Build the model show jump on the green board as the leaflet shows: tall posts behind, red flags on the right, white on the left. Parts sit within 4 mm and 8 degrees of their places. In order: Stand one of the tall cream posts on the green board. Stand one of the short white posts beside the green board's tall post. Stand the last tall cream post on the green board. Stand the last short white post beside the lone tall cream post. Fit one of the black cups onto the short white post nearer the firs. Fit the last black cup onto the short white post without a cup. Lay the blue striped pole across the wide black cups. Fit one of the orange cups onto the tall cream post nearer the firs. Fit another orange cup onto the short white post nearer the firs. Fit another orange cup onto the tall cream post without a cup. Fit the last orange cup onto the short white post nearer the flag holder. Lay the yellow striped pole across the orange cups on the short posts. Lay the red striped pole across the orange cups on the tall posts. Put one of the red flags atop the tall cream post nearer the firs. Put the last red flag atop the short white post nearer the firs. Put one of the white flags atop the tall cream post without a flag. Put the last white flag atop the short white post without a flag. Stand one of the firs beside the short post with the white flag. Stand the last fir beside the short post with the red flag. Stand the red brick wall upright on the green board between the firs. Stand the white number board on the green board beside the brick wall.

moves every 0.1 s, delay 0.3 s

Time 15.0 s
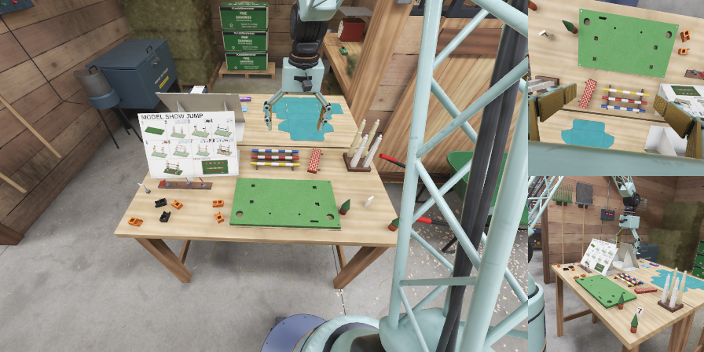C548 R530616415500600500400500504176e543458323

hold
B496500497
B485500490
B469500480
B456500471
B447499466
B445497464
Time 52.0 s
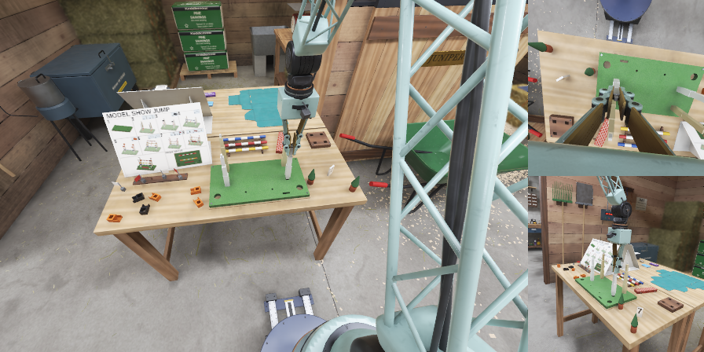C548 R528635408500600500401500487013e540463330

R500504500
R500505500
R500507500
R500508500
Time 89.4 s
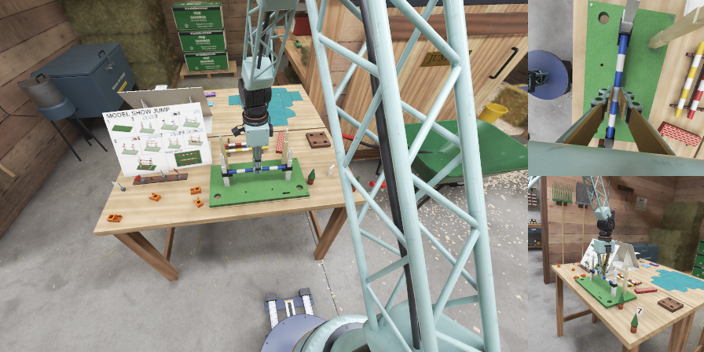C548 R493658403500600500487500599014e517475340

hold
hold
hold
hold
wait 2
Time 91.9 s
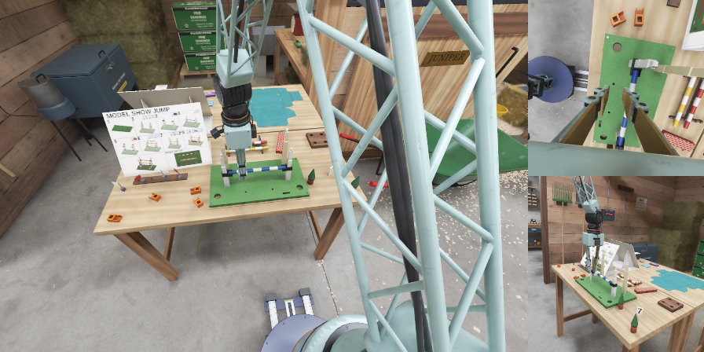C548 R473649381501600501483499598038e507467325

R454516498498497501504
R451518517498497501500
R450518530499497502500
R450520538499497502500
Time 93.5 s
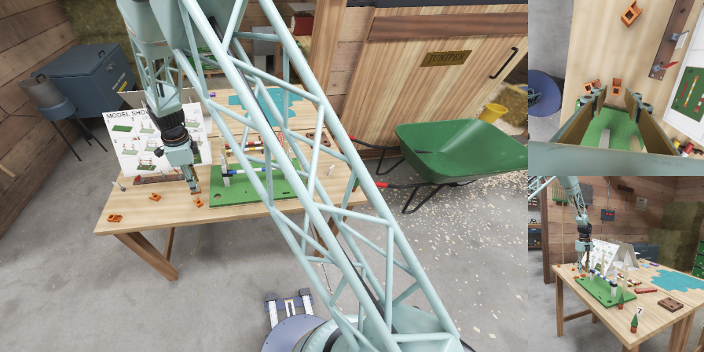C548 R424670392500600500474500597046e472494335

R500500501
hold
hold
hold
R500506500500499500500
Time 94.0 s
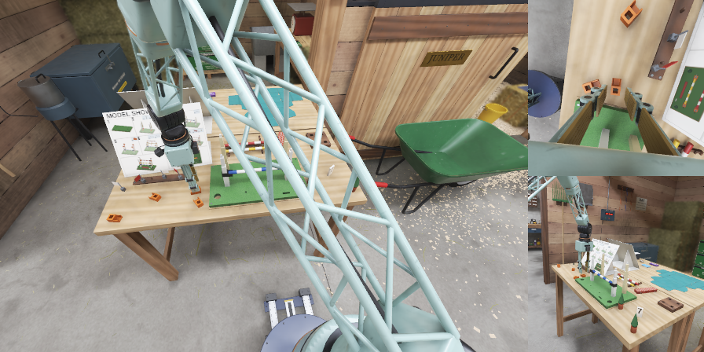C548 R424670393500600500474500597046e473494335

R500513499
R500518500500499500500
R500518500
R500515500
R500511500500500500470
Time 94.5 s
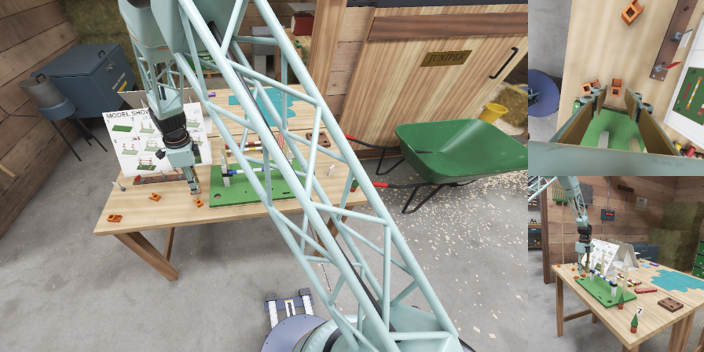C548 R424675393500600500473500596046e471497337

R500505500
hold
hold
hold
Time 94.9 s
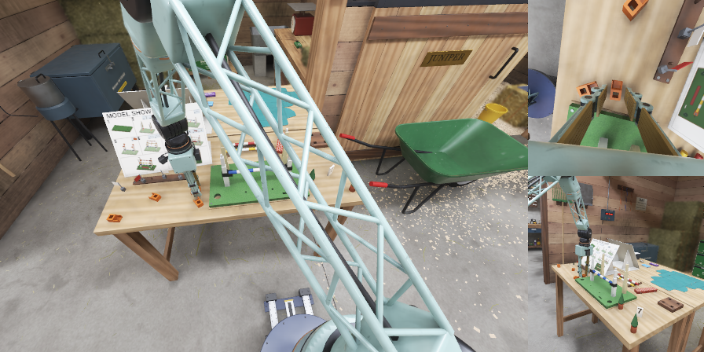C548 R424680392500600500473500596027e470500339

hold
R500498500
R500492500
R500483500
R501471500
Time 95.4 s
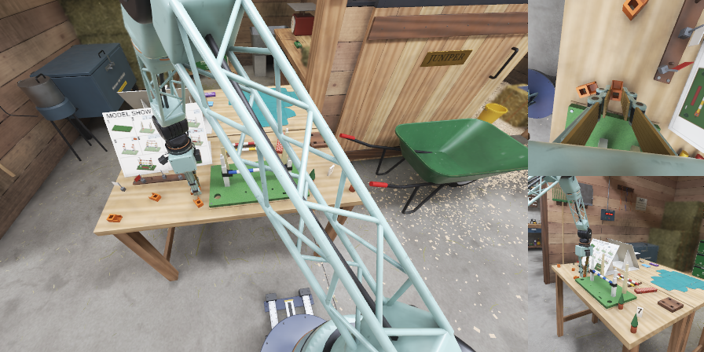C548 R424679392500600500473500596025e470500339

R503460501
R506450502499501500500
R510444504
R516441506499502499500
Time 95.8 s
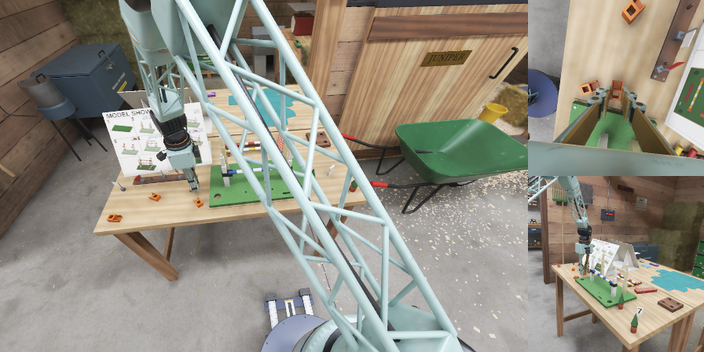C548 R425671392500600501473499596025e474492335

R521442508499502499500
R527445511499502499500
R533449513499502499500
R539454515499502499500
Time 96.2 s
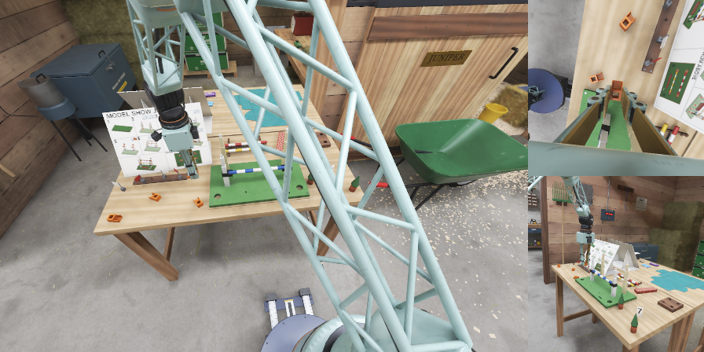C548 R430647394499600501475499597025e485479327

R544459516499502499500
R548464518499502499500
R551469519500502498500
R554476520500502498500
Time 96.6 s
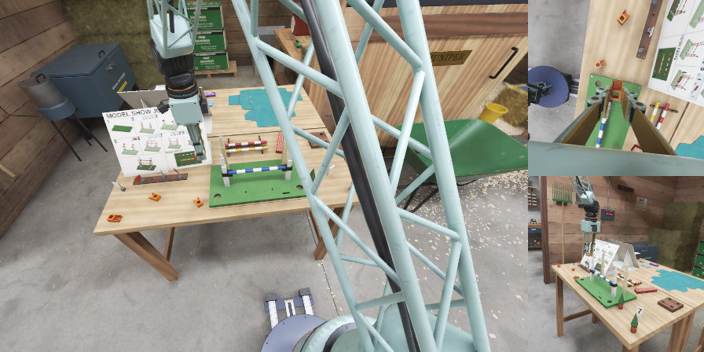C548 R446624401499600500478499598025e500468322

R556480521500502498500
R557485522500502498500
R558488521500503498500
R559493522
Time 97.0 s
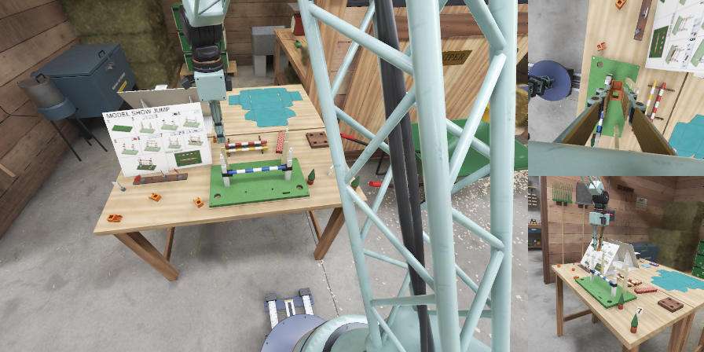C548 R469613409498600500481499598025e514462321

R560497522500502498500
R559501523500502498500
R559504522
R557507522501501498500
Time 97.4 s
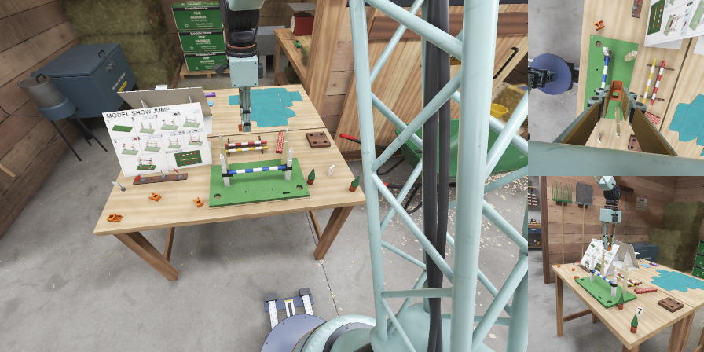C548 R493609418499600500484500599025e526461324

R552511520501501498500
R541514516
R528516511
R514514505
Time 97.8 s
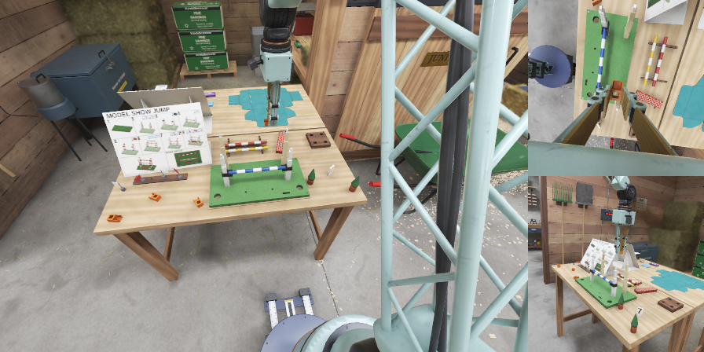C548 R514611426499600499486500599025e537463330

R505513501
R500508500
hold
hold
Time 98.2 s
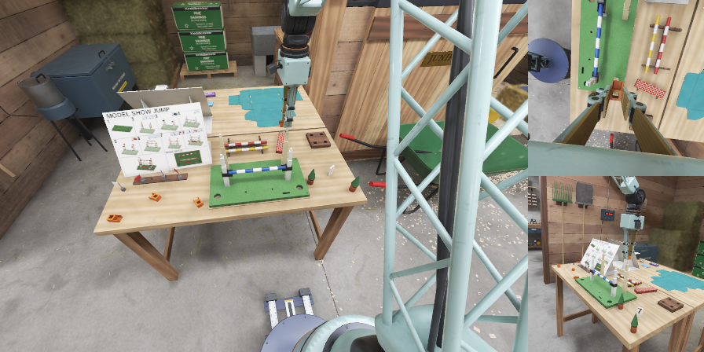C548 R525617430500600500486500599025e539466334

R500500500500501501500
hold
hold
hold
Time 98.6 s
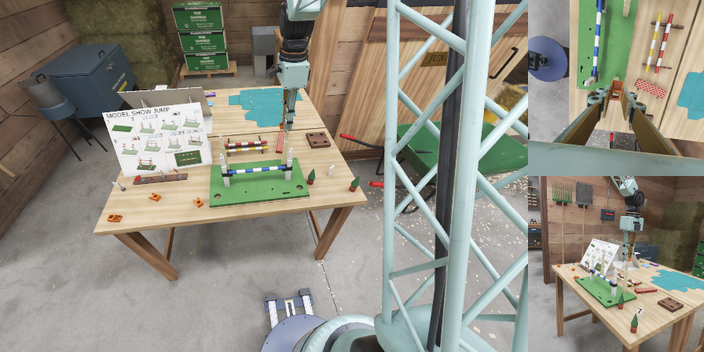C548 R524618430500600500486500599025e539466334

hold
hold
hold
R500500499
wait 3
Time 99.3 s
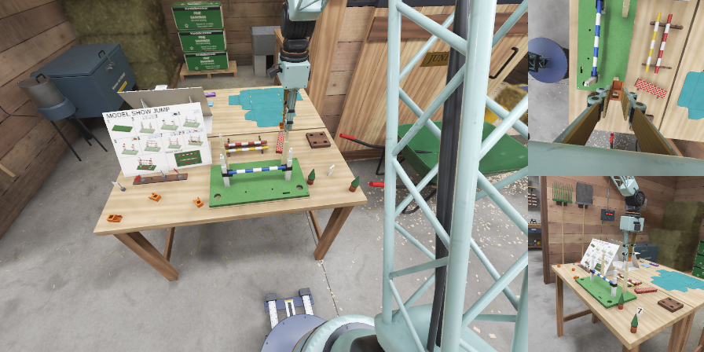C548 R524618430500600500487500599025e539466334

R500502500
R500504500
R500506500
R500507500
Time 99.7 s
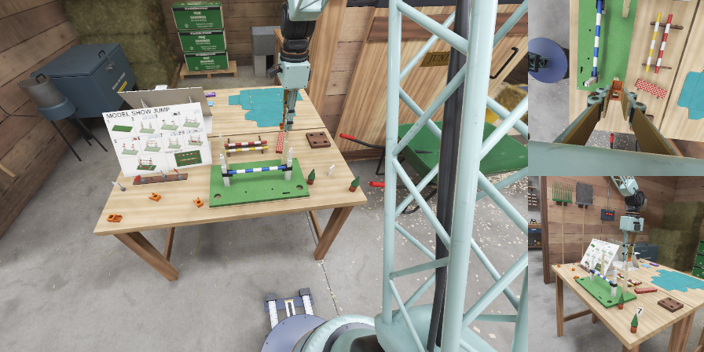C548 R524618430500600500487500599025e539466334

R500508500
R500508500
R500507500
R500506500
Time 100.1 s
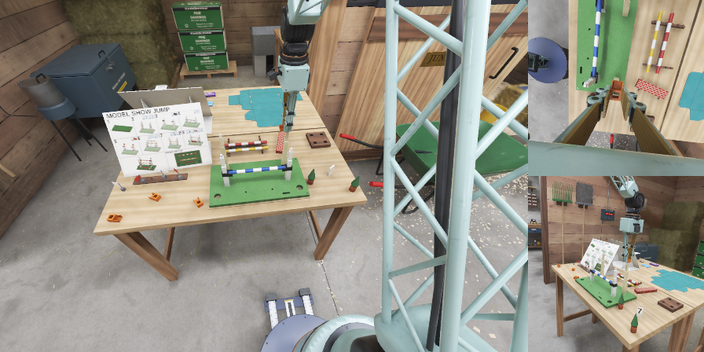C548 R524621430500600500487500599025e539467335

R500507500
R500508500
R500513500
R500516500
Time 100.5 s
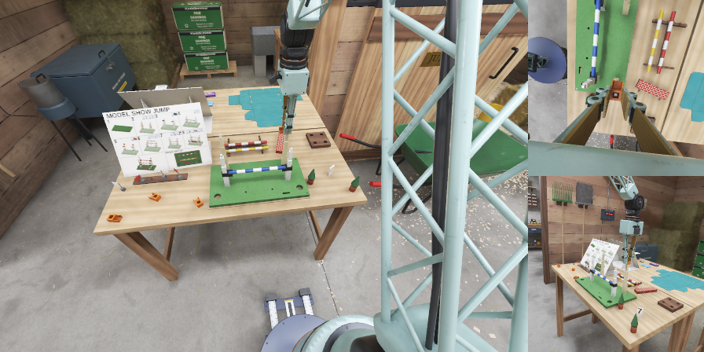C548 R524624430500600500487500599025e539468337

R500519500
R500516500
R500513500
R500510499
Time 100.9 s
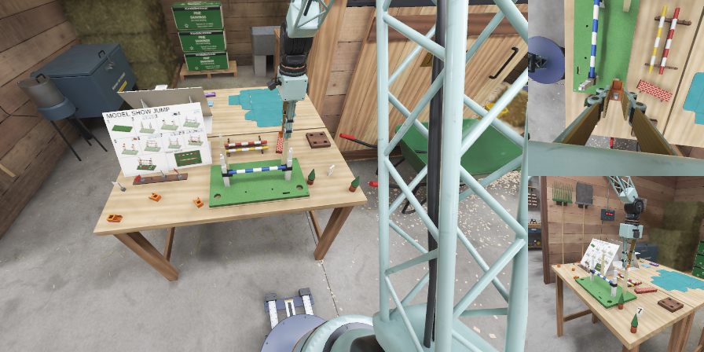C548 R524630430500600500487500599025e538470340

R500508500
R500506500
R500503500
hold
